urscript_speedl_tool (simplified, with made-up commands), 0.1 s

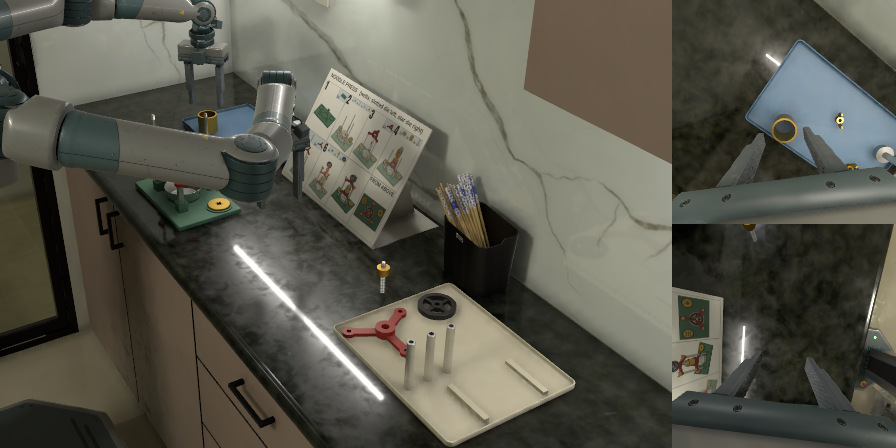R -111 1005 1756, 0 100 0, -86 0 -50, 79. L -348 1045 2366, 0 100 -1, 97 0 -23, 70. Base. Camera 1140, 1 52 85, 100 -1 0

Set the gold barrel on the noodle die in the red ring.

right: speedl(in_tool([0.000, 0.000, 0.000, 0.00, 0.00, 0.00]), a=5)
right: rq_move(99)
left: speedl(in_tool([0.004, -0.002, 0.005, 0.00, 0.00, 0.00]), a=5)
left: rq_move(115)
set_base([0.000, 0.000, 0.00])
